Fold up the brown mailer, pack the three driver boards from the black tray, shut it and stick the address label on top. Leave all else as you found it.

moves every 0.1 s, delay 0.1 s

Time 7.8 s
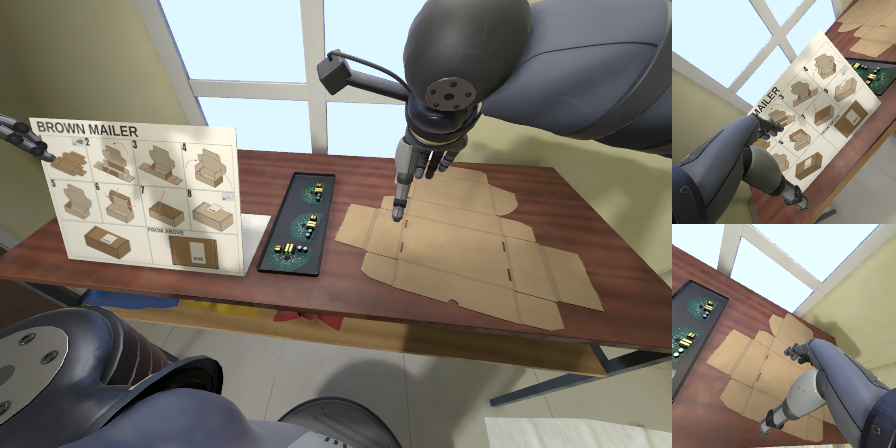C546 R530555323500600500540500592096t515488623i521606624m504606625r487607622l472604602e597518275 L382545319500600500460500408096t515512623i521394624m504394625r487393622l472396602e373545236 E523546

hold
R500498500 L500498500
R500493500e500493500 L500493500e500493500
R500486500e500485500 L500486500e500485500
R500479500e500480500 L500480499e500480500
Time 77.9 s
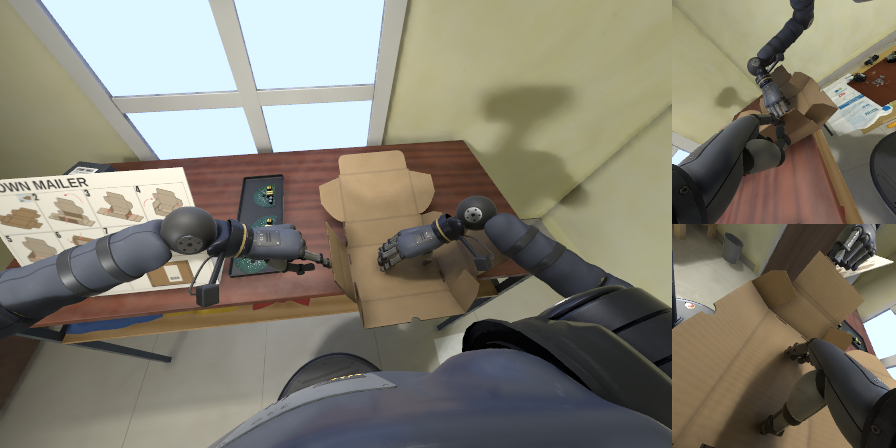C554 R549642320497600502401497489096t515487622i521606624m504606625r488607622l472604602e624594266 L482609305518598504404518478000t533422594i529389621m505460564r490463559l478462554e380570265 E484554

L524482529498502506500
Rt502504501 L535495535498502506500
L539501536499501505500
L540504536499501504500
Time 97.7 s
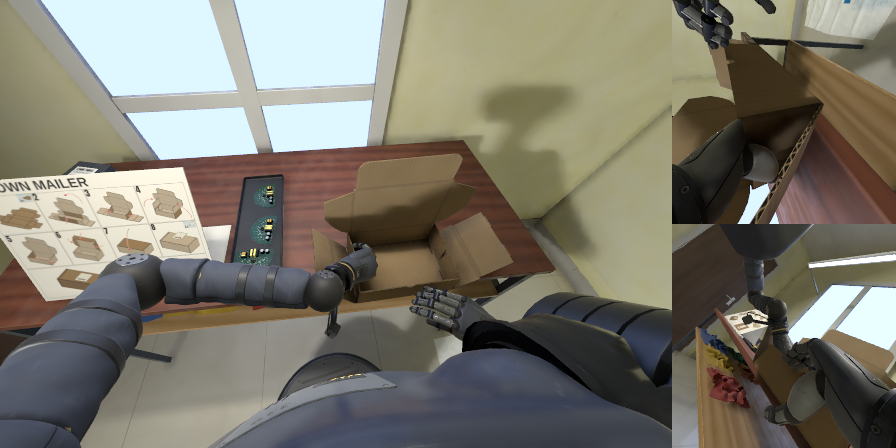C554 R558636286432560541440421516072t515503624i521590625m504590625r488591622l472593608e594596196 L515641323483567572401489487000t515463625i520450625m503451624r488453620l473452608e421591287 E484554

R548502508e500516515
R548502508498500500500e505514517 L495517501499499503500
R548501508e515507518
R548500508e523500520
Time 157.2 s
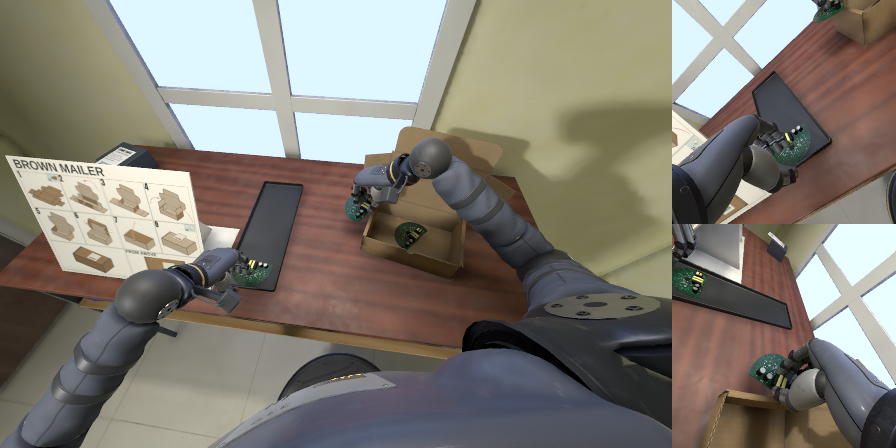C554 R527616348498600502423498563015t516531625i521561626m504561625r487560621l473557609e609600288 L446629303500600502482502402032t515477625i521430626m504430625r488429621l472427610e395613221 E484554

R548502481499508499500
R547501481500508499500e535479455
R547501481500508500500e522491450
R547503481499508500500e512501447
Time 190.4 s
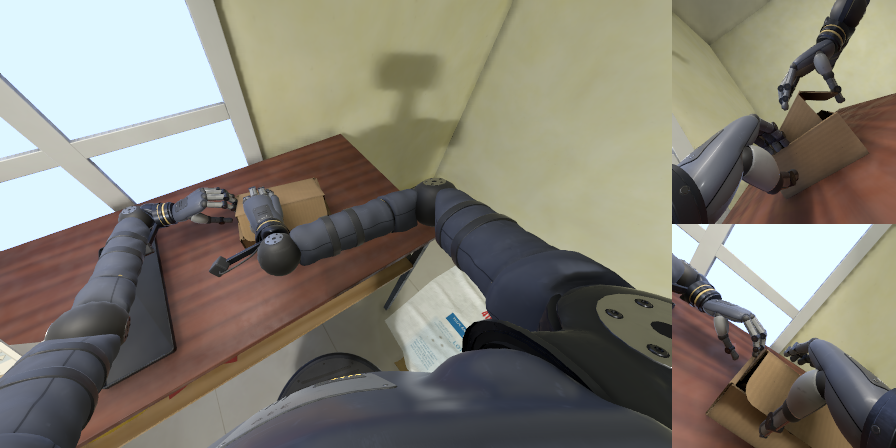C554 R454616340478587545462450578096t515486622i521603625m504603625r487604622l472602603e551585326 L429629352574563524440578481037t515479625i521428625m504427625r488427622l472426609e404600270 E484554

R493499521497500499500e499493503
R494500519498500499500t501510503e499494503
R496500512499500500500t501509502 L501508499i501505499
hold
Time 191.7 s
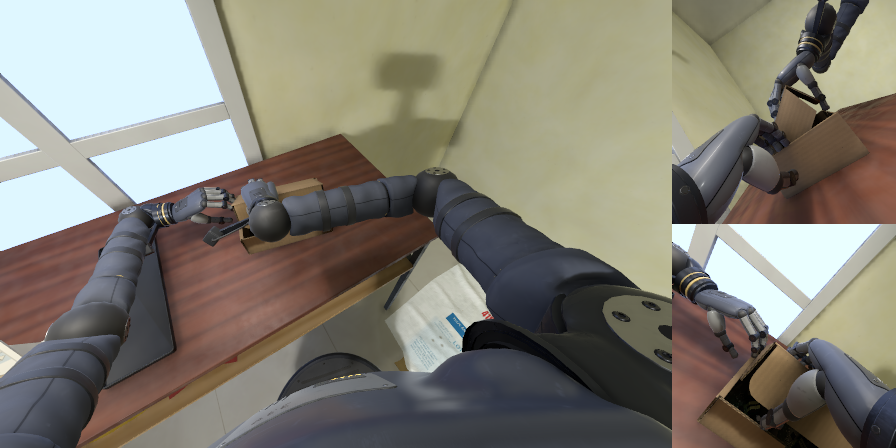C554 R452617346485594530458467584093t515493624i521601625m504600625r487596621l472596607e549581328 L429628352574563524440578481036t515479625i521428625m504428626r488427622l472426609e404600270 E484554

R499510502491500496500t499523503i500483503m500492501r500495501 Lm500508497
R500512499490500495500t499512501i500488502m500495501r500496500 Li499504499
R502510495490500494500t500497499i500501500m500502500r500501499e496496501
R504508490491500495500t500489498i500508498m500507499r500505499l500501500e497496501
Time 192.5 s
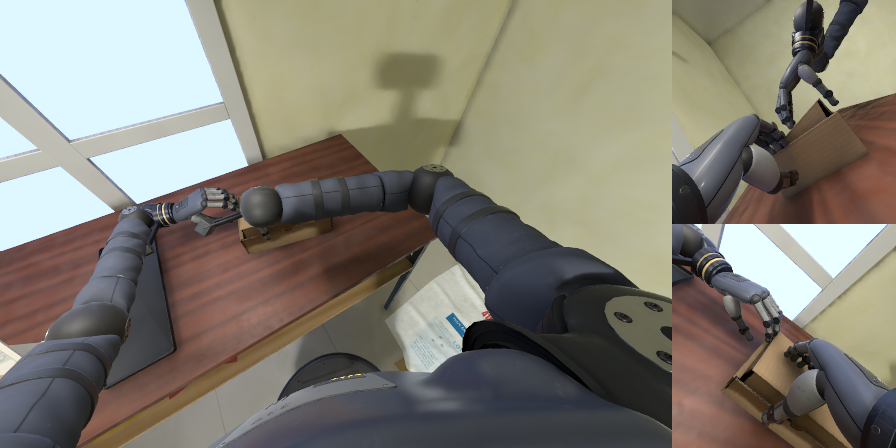C554 R454622339496600508456491589092t516496625i520602624m504604624r487597621l472595607e547580328 L429629352574563524440578481037t515479625i521428625m504428625r488427622l472426609e404600269 E484554

R503508490493500496500m500495501
R501507497m500494501 Lm500508498
hold
R500504500m501494502
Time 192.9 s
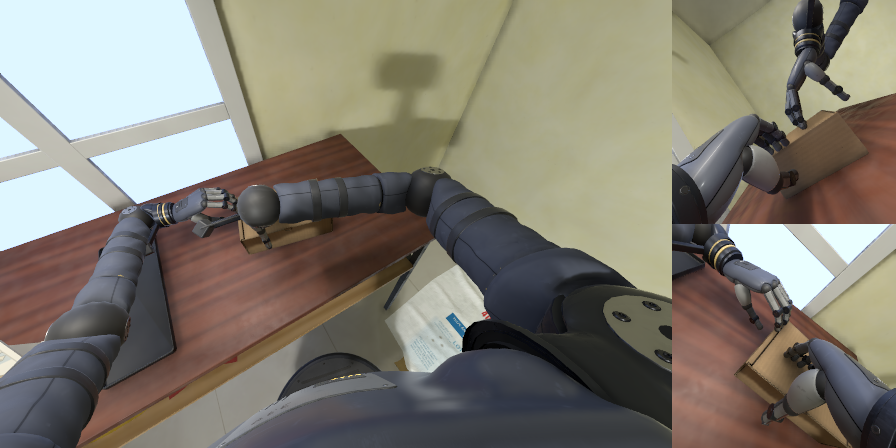C554 R455623336500600501456499590090t516497626i520601625m504603624r487597621l472595607e547581328 L429629352574563524440577481037t515479625i521428625m504428625r488427622l472426609e404600269 E484554

Rm501493502
hold
R501501500499499500500t499499499i501495500m500492501r500494501l500496502 L500506499499499501500t501498500i500502500m500504500r500504500l500503500
R507485500501498501500t499507498i501487500m500486500r500486501l500488502 L498493498499493500500t501492499i500504500m500502500r500506500l500505500
R515466501504496503500t499507499i500488500m500488500 L496478496500487500500t501485497i500507499m500504499e491523461
R523457502506495504500t500508499i500489500m500488500r500489500l500488500 L496467493502485499500t501482495i500509498m500505498r499500500l501500500e491522458
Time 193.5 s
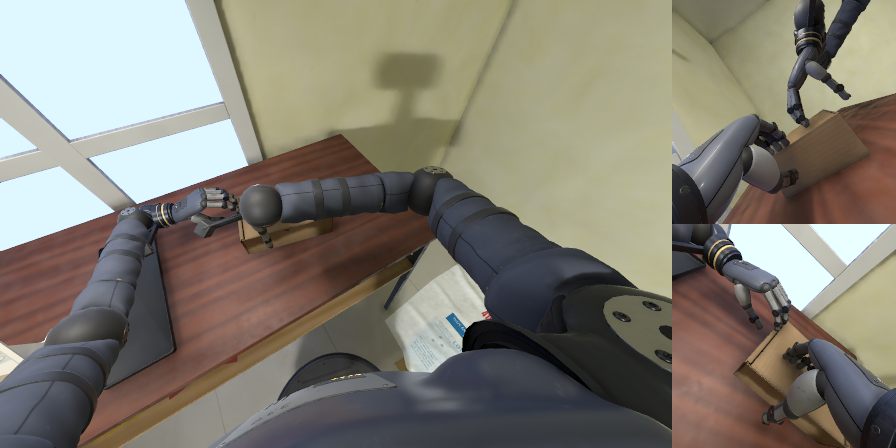C554 R458619335498600503454497589075t515501625i521591625m504592625r487587622l473586609e551578328 L428626351572563528441577476030t515474624i521430625m504429625r488431622l472429609e403606260 E484554

R530459500506495504500t500511500i500488500m500488500r500488500l500488500 L498466489502485498500t500504500i500499500m500501500r500498500l500498500
R533461501505495504500t500511500i500488500m500488500r500488500l500487500e537480504 L501472481502485497500t499511502m500499501
R532462502505495504500t500511500i500488500m500488500r500489500l500495500e538479502 L504478473502484497500t499511503
R531462502506496504500t500510500i500488500m500488500l500496500e537481499 L506481467502484498500
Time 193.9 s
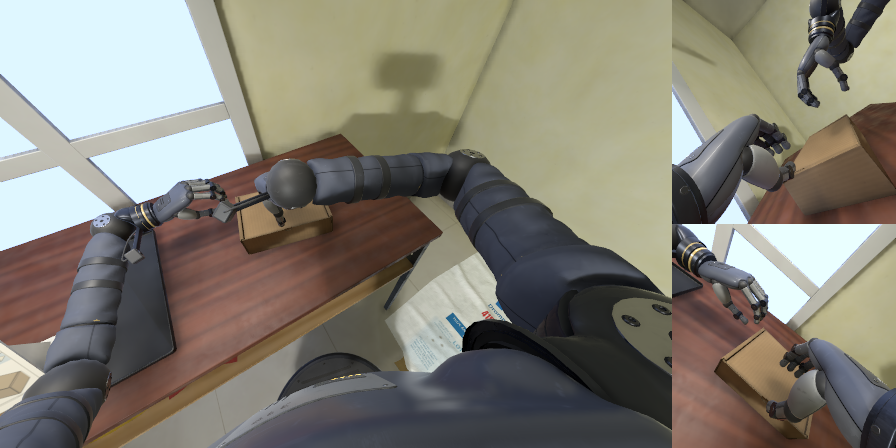C554 R470600336491599511447486584048t515514624i521576625m504577625r487572622l472571609e567569331 L427613346565561546450579466027t515474624i521431625m504431625r488430622l472428609e399614239 E484554

R531462501506496503500t500510500i500495500m500495500e539482497 L507481465502485498500
R532461501506495503500t500509500i500496500m500495500 L507482465502485497500
R532462502505495504500t500504499i500496499m500497499 L507483466502485497500
R532462502505495504500t500502500i500498500m500497500 L508483467502486498500e508501450
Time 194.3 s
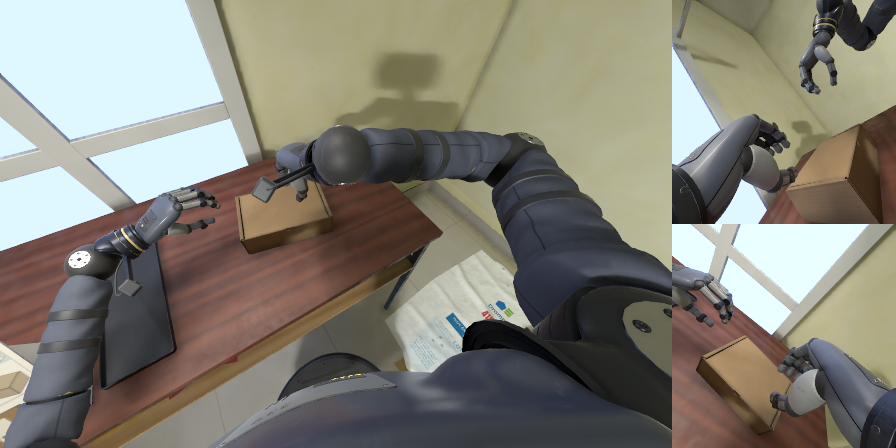C554 R484583337484597520443475578028t515525624i521568626m504568625r488567622l472569609e585562328 L430605332554558562462582457030t515476625i521431625m504431625r488430622l472428609e399616215 E484554

R532462502506495504500t500505499i500497500m500499500 L508483467502486498500e509498452
R531462501506495504500t501512497i500495498m500498499 L508483467502485498500
R529465501505496503500t500501500i500501500m500501500 L508483469502486498500
R518478501503498502500t500496501m500501500 L505489481502492498500
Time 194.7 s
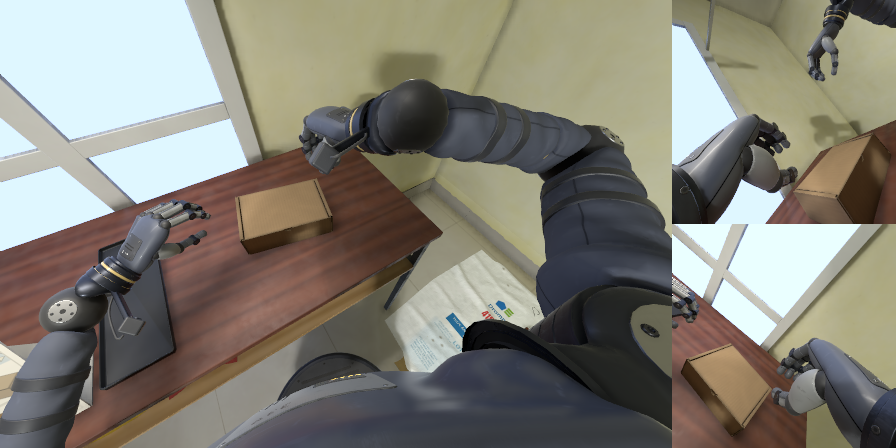C554 R497566338477593527439464571016t516533623i521562624m504565625r487567622l472569609e602555320 L433597317540554574474584452030t515476625i521431625m504431625r488430622l472428609e401612194 E484554

R506493501501499501500m500501501
R499501502 L499501502500500500500
hold
hold
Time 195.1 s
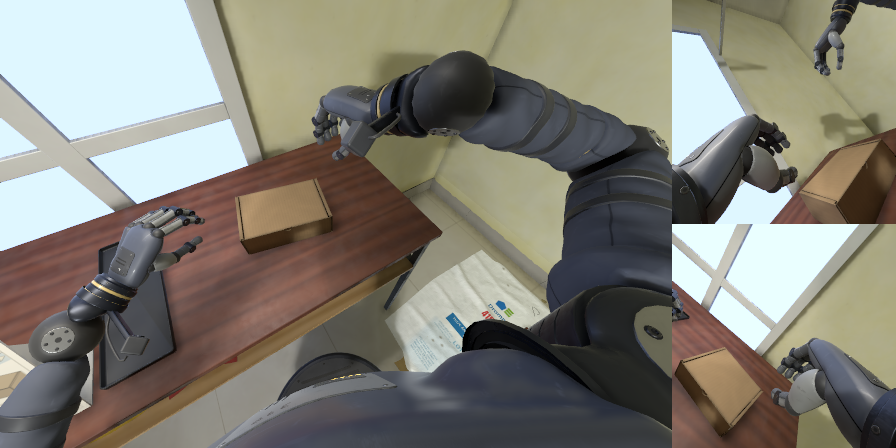C554 R500563338475593528439462569024t515527624i521566625m504567625r487567622l472569609e604554318 L433595314537553577477585452030t515476625i521431625m504431625r488430622l472428609e402612191 E484554

hold
hold
hold
R500501500
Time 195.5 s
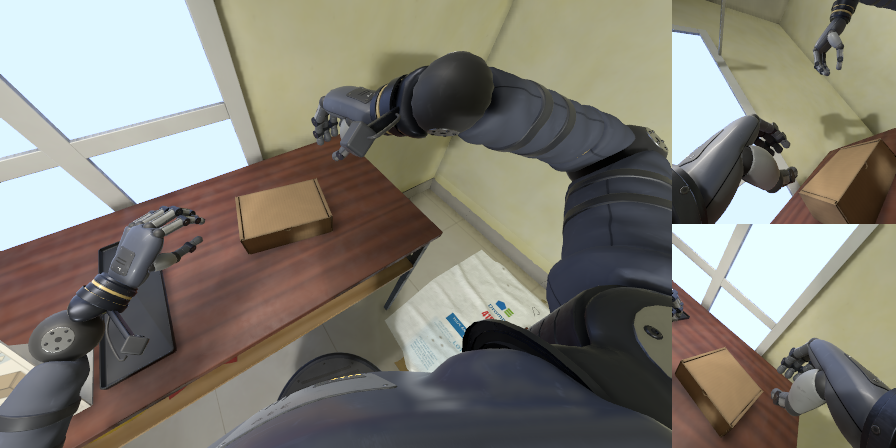C554 R500563339475593528439462569024t515527624i521566625m504567626r487567622l472569609e604554318 L433595315537553576477585452030t515476625i521431625m504431625r488430622l472428609e402612192 E484554

hold
hold
hold
hold
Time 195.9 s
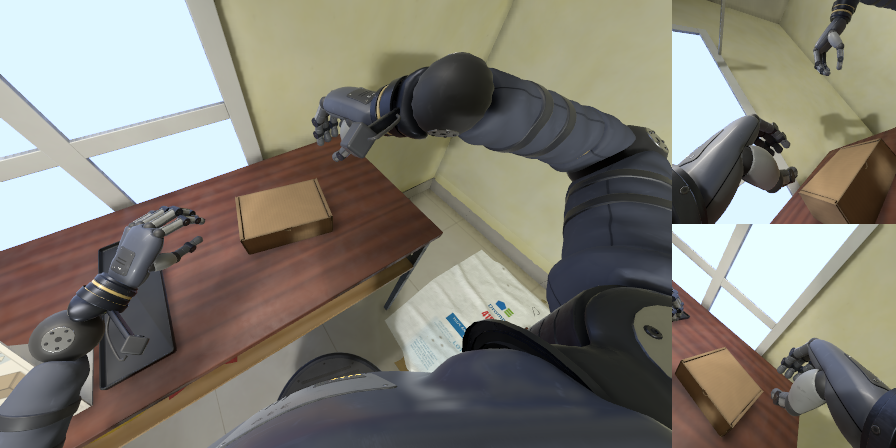C554 R500563338475593528439462570024t515527624i521566625m504567626r487567622l472569609e604554318 L433595315537553576477585452030t515476625i521431625m504431625r488430622l472428609e402612192 E484554

B500500501
B500500505
B501500511
B501500518
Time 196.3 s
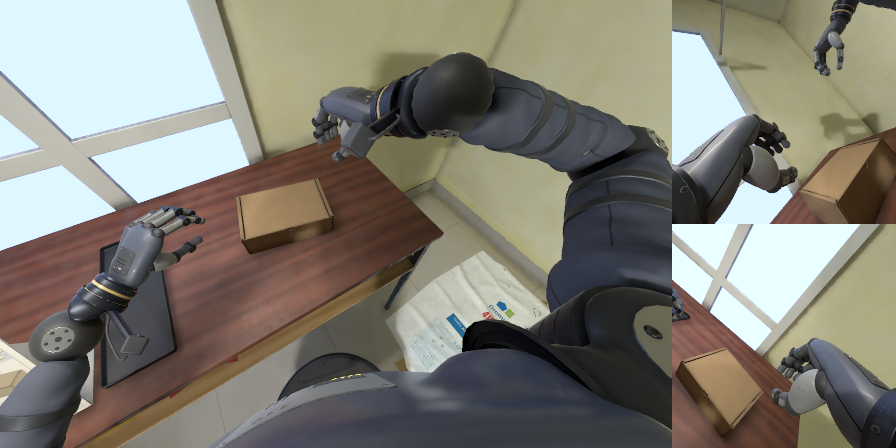C554 R500563338475593528439462570024t515527624i521566625m504567626r487567622l472569609e604554318 L433595315537553576477585452030t515476625i521431625m504431625r488430622l472428609e402612192 E484554

B501500524
B501500529
L499500499 B502500535
R499499500 B502500540
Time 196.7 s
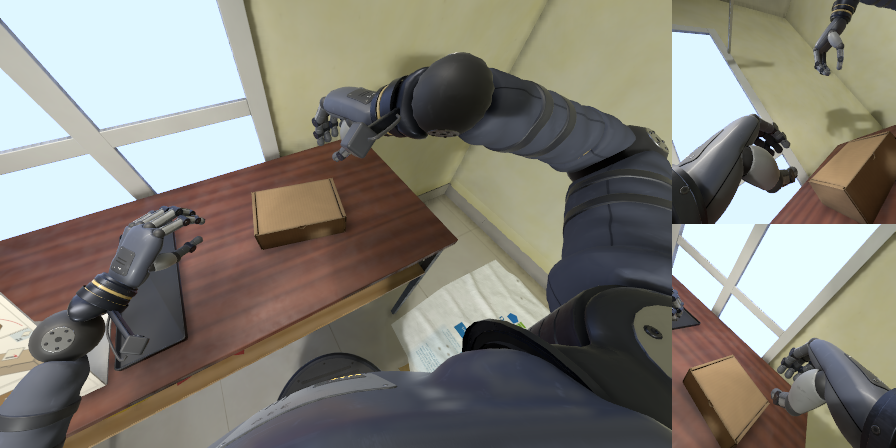C554 R500563338475593528439462570024t515527624i521566625m504567626r487567622l472569609e604554318 L433595314537553576477585452030t515476625i521431625m504431625r488430622l472428609e402612192 E484554

B502500545
R499500500 B502500550
B503500555
L500500499 B503500559
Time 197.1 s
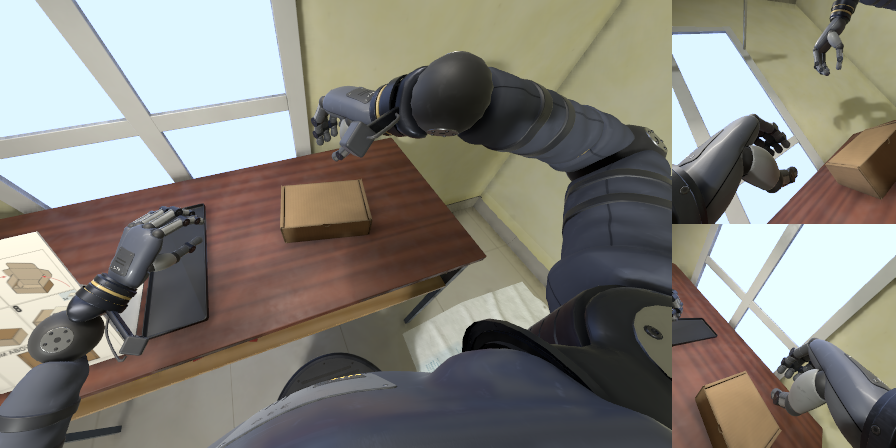C554 R500563339475593528439462570024t515527624i521566625m504567626r487567622l472569609e603554319 L433595314537553576477585452030t515476625i521431625m504431625r488430622l472428609e402612192 E484554

B503500564
B503500568
B503500571
B504500573
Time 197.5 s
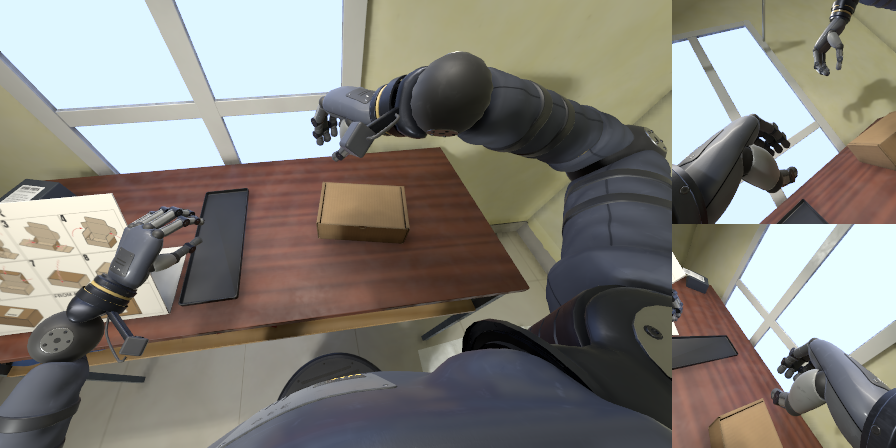C554 R500563338475593528439462570024t515527624i521566625m504567626r487567622l472569609e603554318 L433595314537553576477585452030t515476625i521431625m504431625r488430622l472428609e402612191 E484554

B504500576
L499500500 B504500579
R499500500 B504500582
B504500583
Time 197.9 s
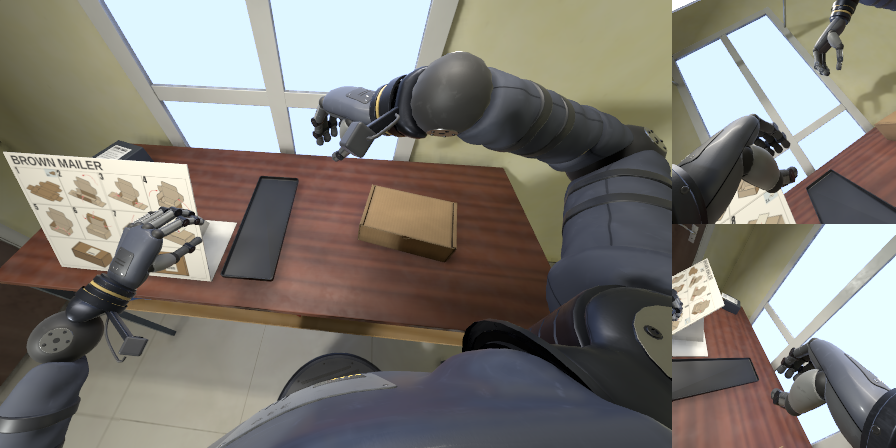C554 R500563339475593528439462570024t515527624i521566625m504567626r487567622l472569609e603554318 L433595314537553576477585452030t515476625i521431625m504431625r488430622l472428609e402612191 E484554

B504500584
B504500585
B504500586
B504500585
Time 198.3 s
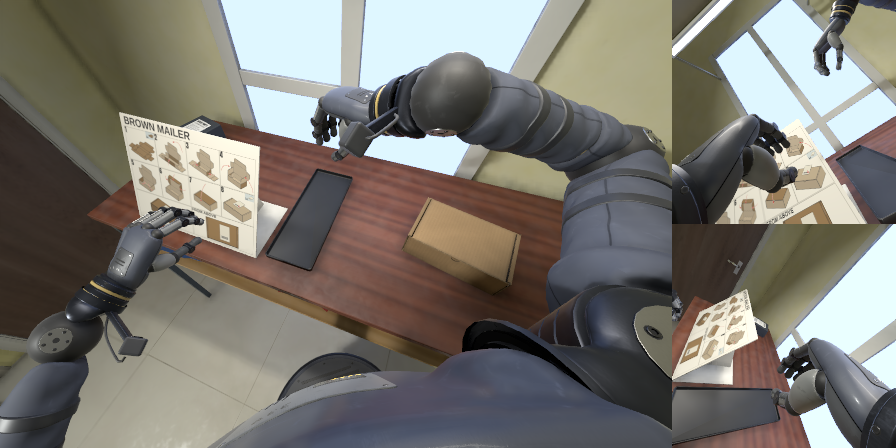C554 R500563339475593528439462570024t515527624i521566625m504567626r487567622l472569609e606554315 L433595314537553576477585452030t515476625i521431625m504431625r488430622l472428609e401612195 E484554

B504500585
B504500584
B504500583
B504500580
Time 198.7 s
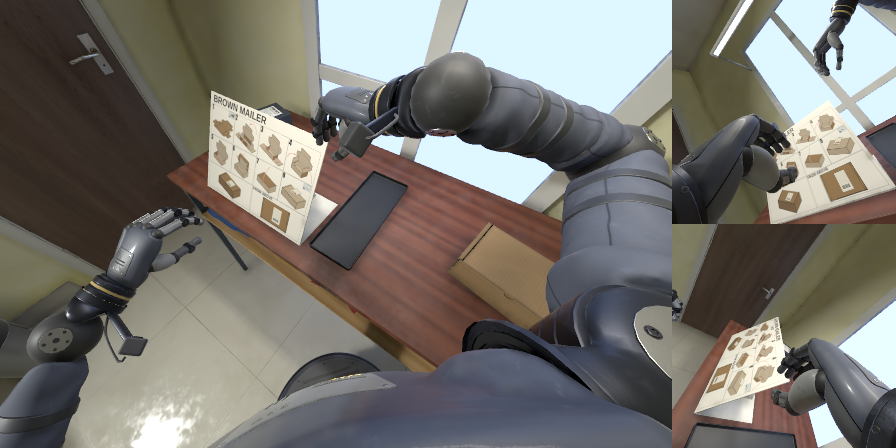C554 R500563339475593528439462570024t515527624i521566625m504567626r487567622l472569609e606554315 L433595314537553576477585452030t515476625i521431625m504431625r488430622l472428609e401612194 E484554

B504500578
B504500576
B504500573
B504500569
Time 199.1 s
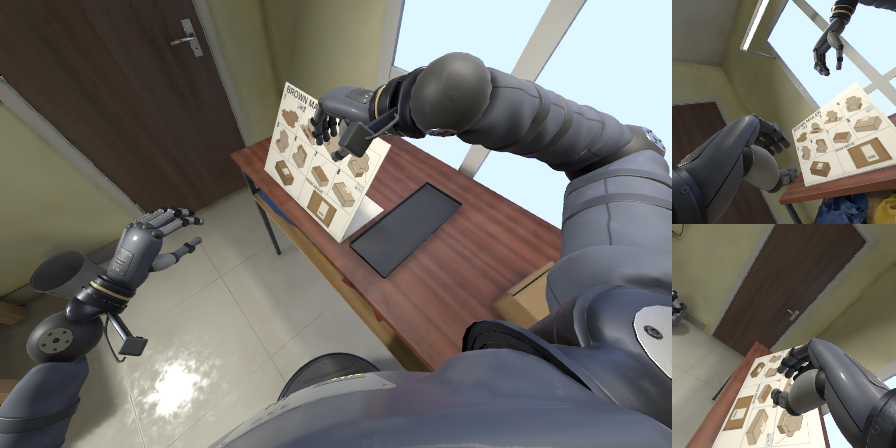C554 R500563339475593528439462570024t515527624i521566625m504567626r487567622l472569609e603554319 L433595314537553576477585452030t515476625i521431625m504431625r488430622l472428609e402612191 E484554

B503500566
L501500500 B503500562
R501499499 B503500557
B503500552
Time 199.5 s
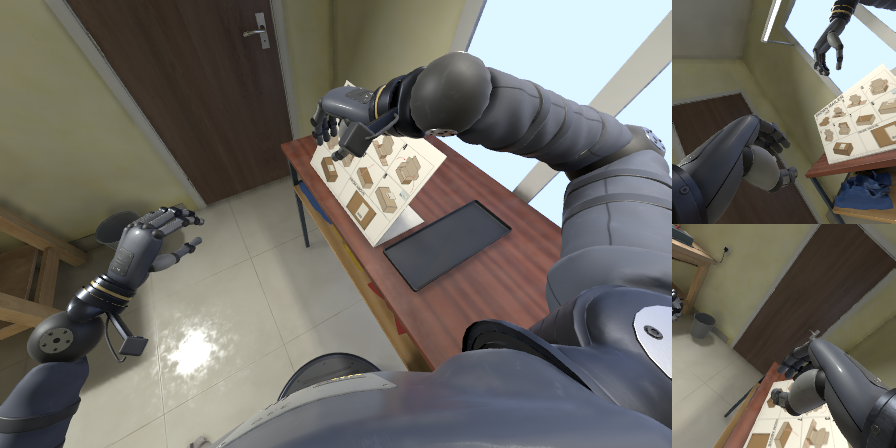C554 R500563339475593528439462570024t515527624i521566625m504567626r487567622l472569609e603554319 L433595314537553576477585452030t515476625i521431625m504431625r488430622l472428609e402612191 E484554

R501500500 B503500548
B502500542
B502500537
L501499500 B502500531
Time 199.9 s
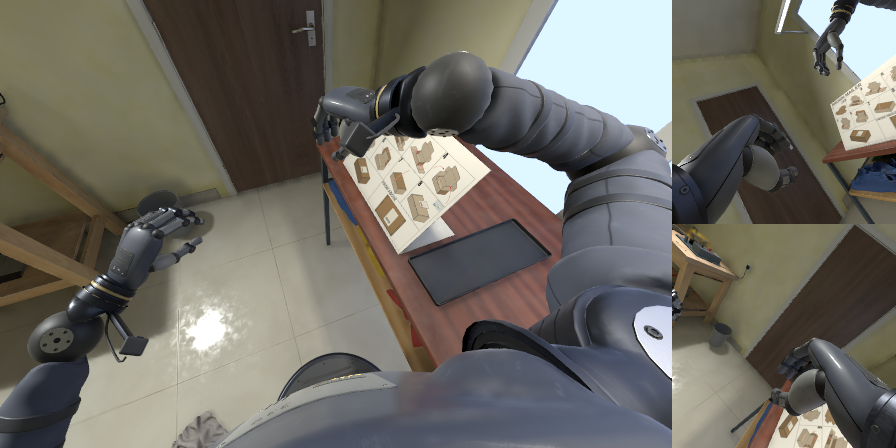C554 R500563338475593528439462570024t515527624i521566625m504567626r487567622l472569609e604554318 L433595314537553576477585452030t515476625i521431625m504431625r488430622l472428609e402612191 E484554

R501500500 B501500526
B501500520
B501500514
R501500500 L501500500 B501500508
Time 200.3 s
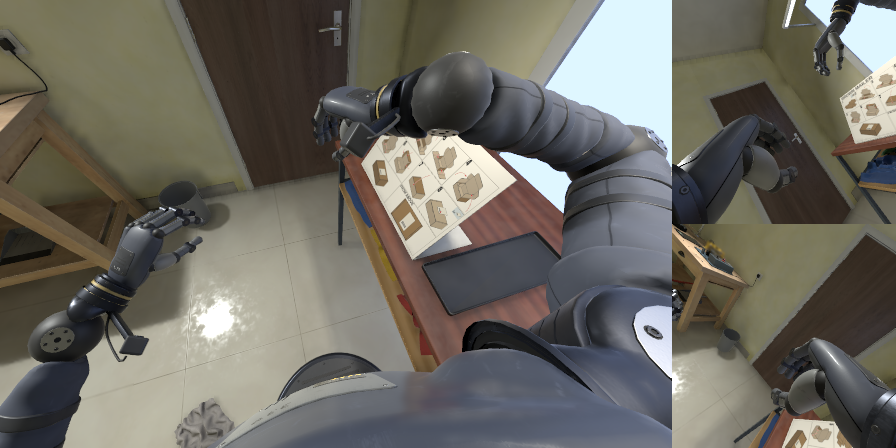C554 R500563339475593528439462570024t515527624i521566625m504567626r487567622l472569609e604554318 L433595314537553576477585452030t515476625i521431625m504431625r488430622l472428609e402612192 E484554

R501500500
B504500500
B511500500
B519500500
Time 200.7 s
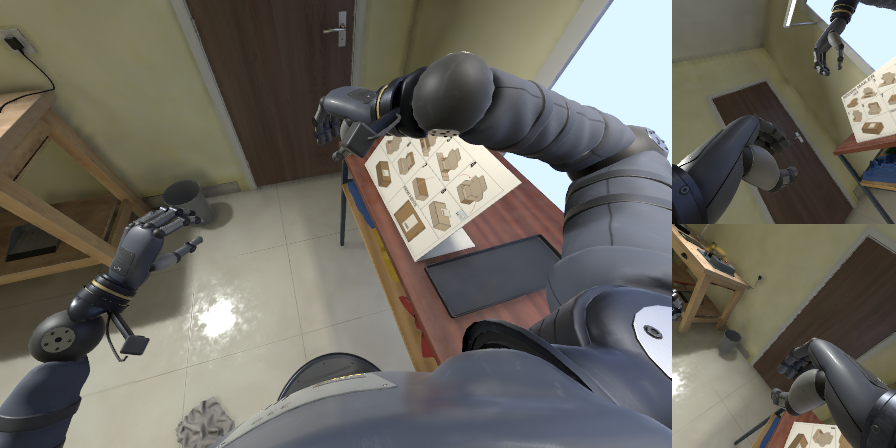C554 R500563339475593528439462569024t515527624i521566625m504567626r487567622l472569609e603554319 L433594315537553577477585452030t515476625i521431625m504431625r488430622l472428609e401612193 E484554

B527500501
B533500502
B539500502
B545500502
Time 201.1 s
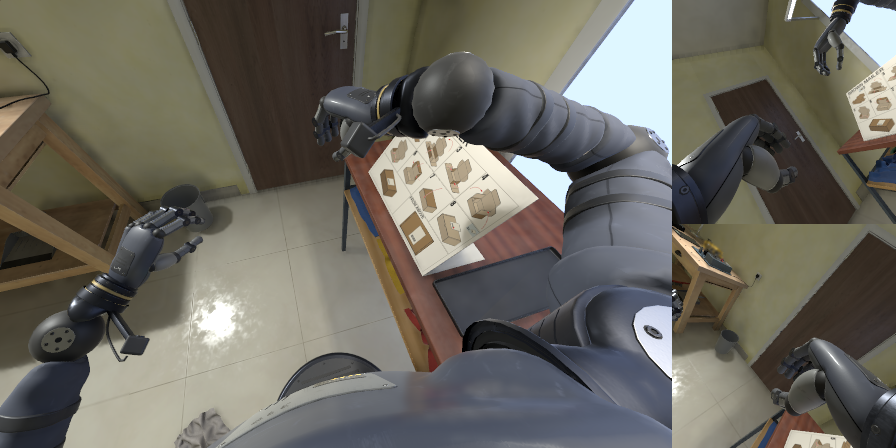C554 R500563339475593528439462570024t515527624i521566625m504567626r487567622l472569609e604554318 L433595314537553576477585452030t515476625i521431625m504431625r488430622l472428609e402612192 E484554

B551500501
B556500501
B560500501
B564500501
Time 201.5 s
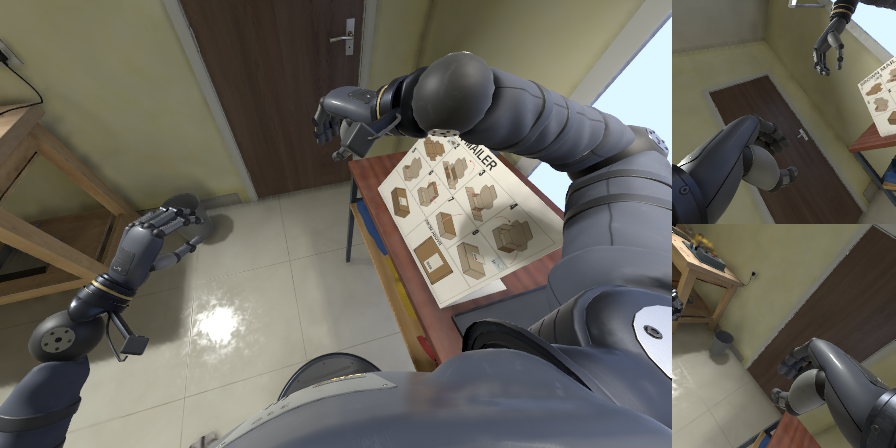C554 R500563339475593528439462570024t515527624i521566625m504567626r488567622l472569609e604554318 L433595314537553576477585452030t515476625i521431625m504431625r488430622l472428609e402612192 E484554

B567500500
B569500500
B570500500
B571500500
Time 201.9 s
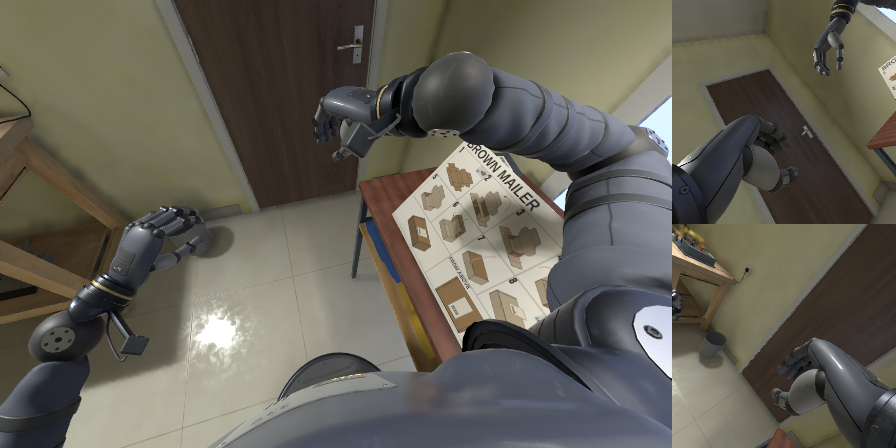C554 R500563339475593528439462570024t515527624i521566625m504567626r487567622l472569609e604554318 L433595314537553576477585452030t515476625i521431625m504431625r488430622l472428609e402612192 E484554

B571500500
B571500501
B569500501
B567500500
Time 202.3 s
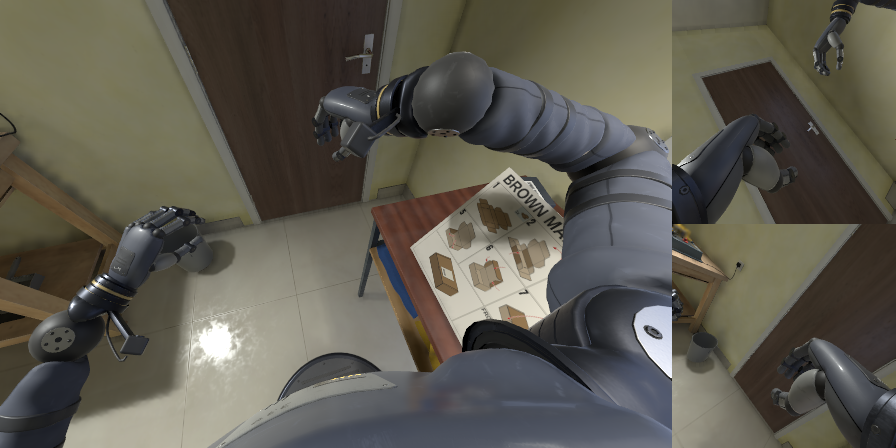C554 R500563338475593528439462570024t515527624i521566625m504567626r487567622l472569609e604554318 L433595314537553576477585452030t515476625i521431625m504431625r488430622l472428609e402612191 E484554

B564500500
B560500500
B556500500
B551500500
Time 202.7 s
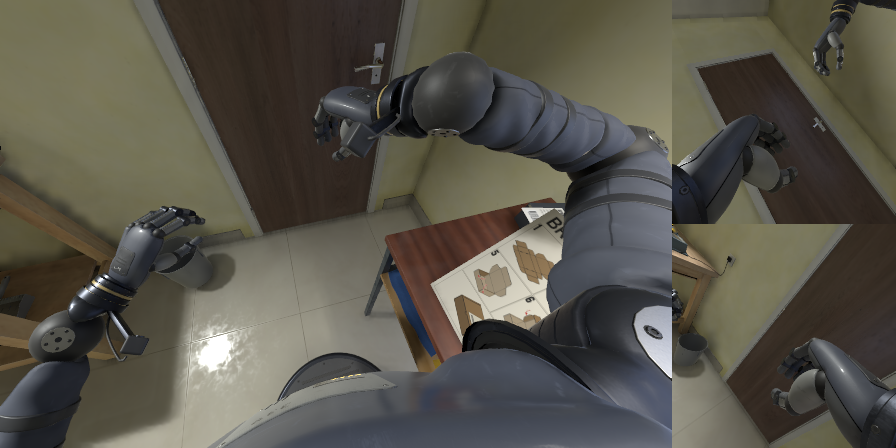C554 R500563338475593528439463570024t515527624i521566625m504567626r487567622l472569609e604554318 L433595314537553576477585452030t515476625i521431625m504431625r488430622l472428609e402612191 E484554

B545500501
B539500501
B534500500
B527500500
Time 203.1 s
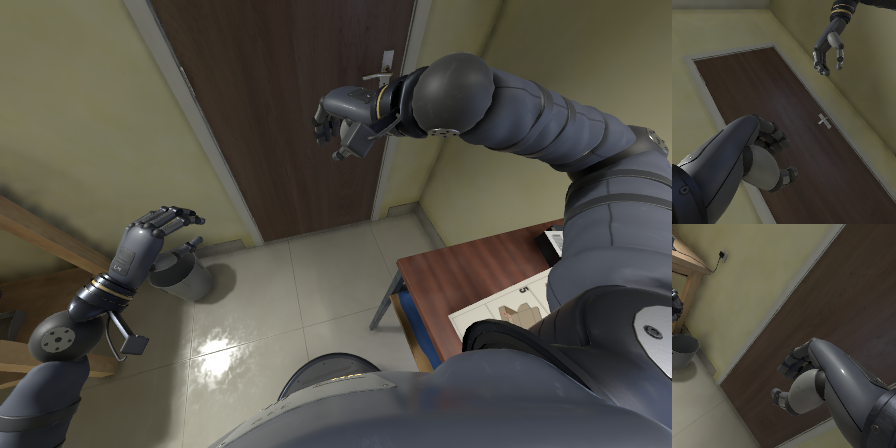C554 R501563338475593528439463570024t515527624i521566625m504567626r488567622l472569609e604554318 L433595314537553576477585452030t515476625i521431625m504431625r488430622l472428609e402612191 E484554

B520500500
B512500500
B505500499
B501500496
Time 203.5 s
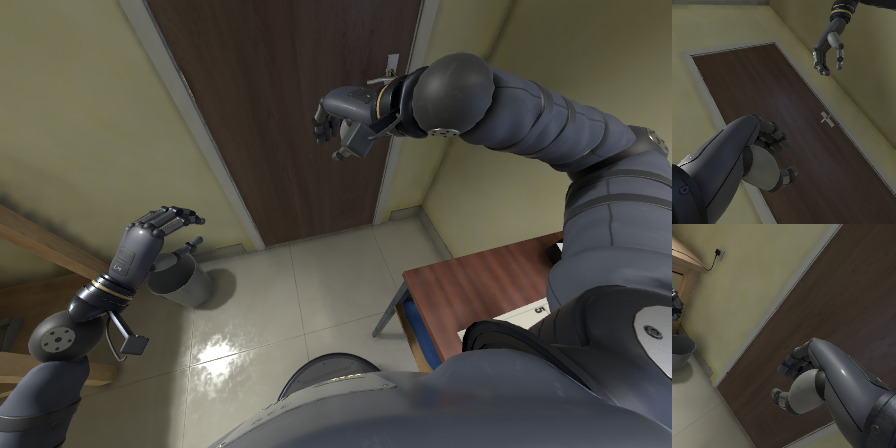C554 R501563338475593528439463570024t515527624i521566625m504567626r487567622l472569609e604554318 L433595314537553576477585452030t515476625i521431625m504431625r488430622l472428609e402612191 E484554

B500500489
B501500481
B501500474
R501500501 B501500468
